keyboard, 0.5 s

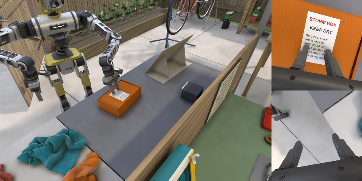R -547 688 781, 0 100 0, 46 0 -89, 68. L -127 757 907, 26 95 -17, -54 0 -84, 36. Base. Camera 1659, 0 64 77, 100 0 0

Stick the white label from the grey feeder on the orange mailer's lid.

L> a5 f4 w3
